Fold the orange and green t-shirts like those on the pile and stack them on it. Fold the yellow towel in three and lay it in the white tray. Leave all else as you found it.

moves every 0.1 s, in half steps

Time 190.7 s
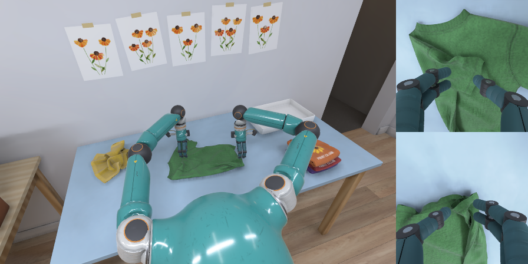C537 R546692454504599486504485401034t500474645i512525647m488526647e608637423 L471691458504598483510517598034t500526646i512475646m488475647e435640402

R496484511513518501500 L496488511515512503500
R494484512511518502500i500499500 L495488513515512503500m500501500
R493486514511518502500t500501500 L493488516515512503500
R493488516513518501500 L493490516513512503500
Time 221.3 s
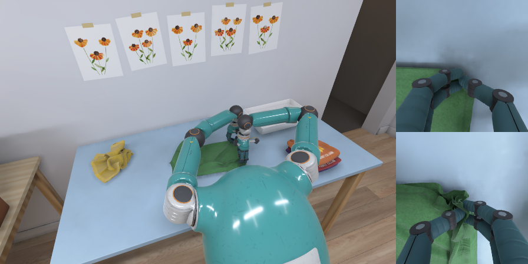C537 R548701449498600493517494402000t500496641i512507645m488506644e623642460 L544704496502598520598494518000t500504641i512494645m488493644e490647432

hold
hold
hold
hold
R499498504502500502500
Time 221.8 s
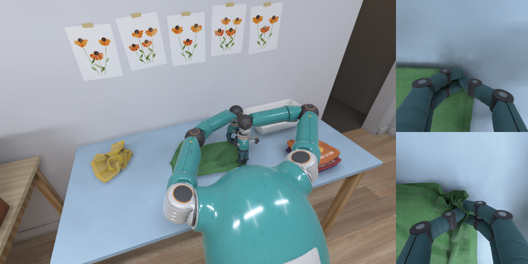C537 R548701449498600493517494402000t500496641i512507645m488506644e623639460 L544704496502598520598494518000t500504641i512494645m488493644e490646431

R499498506506500501500t500515491i500484492m500485492
R498498509506500501500t500498500i500499498m500500499
R498498511504500501500t500489504i500507501m500508501
R497498515504500501500t500479505i500517502m500517502
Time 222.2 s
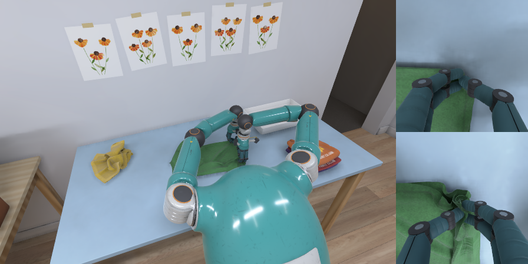C537 R547700451498600497517497402000t500495641i512508645m488507645e623639460 L544704496502598520598494518000t500504641i512494645m488493644e490646431

R498500517504502501500t500479504i500517502m500517502
R498502519504502501500t500489501i500510501m500510501e500494498
R497504521504500501500t500498500i500503500
R495502522507500503500
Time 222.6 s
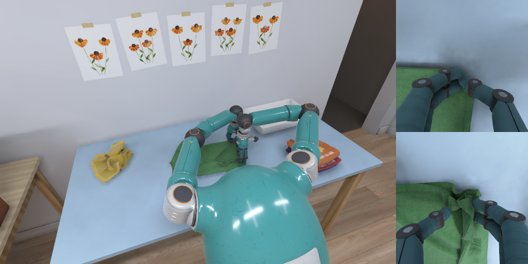C537 R547701455497600500516501401031t500475645i512523647m488523647e623638460 L544704496502598520598494518000t500504641i512494645m488493644e489647432

R495502522509500504500
R497502523509500504500m500499500
R497498523509500502500
R497494521509500502500
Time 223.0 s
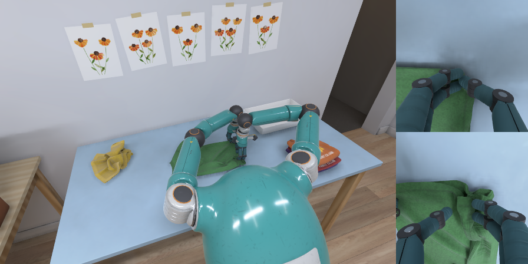C537 R546701461494600507516508402030t500476645i512523647m488523646e624638460 L544704496502598520598494518000t500504641i512494645m488493644e489647432

R496488519509500502500
R501478514509500502500
R504468507509500504500
R509462496
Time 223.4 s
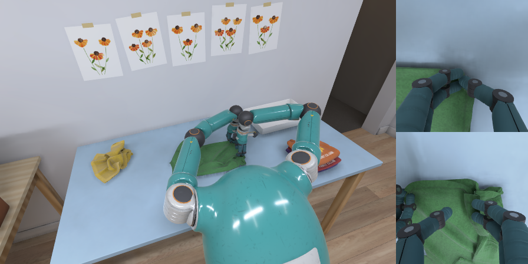C537 R546696464492599514516515402030t500476645i512523647m488523646e625636459 L544704496502598520598494518000t500504641i512494645m488493644e489647432

R516458488
R521460483
R523468483
R514480489
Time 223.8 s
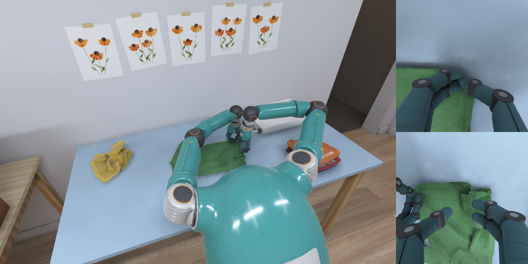C537 R550688461492599514516515402030t500476645i512523647m488523646e629632455 L544704496502598520598494518000t500504641i512494645m488493644e489647432

hold
hold
hold
R499506496498500498500t500502500i500498500m500499500
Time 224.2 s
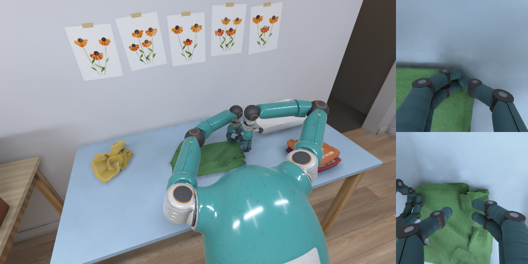C537 R550687460492599514516515402030t500476645i512523647m488523646e630632455 L544704496502598520598494518000t500504641i512494645m488493644e489647432

R497512488t500507498i500495499m500495499
R494518483495500497500t500504499i500497499m500497499
R493522479493500495500t500512496i500491497m500490497
R493526479493500495500t500499500i500500501m500500501e482506510
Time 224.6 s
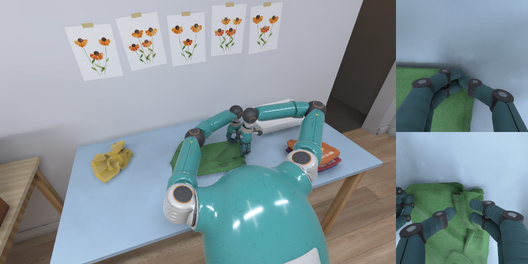C537 R549691457494599510516511402018t500483644i512518645m488518645e627634457 L544704496502598520598494518000t500504641i512494645m488493644e489647432

R493526479491500496500t500507498i500494499m500494499e486506509
R494528483491500496500t500498503i500501502m500501502e486510509
R495530487491500496500t500500502i500497501m500498501
R496532491491500496500t500502500i500497500m500497500
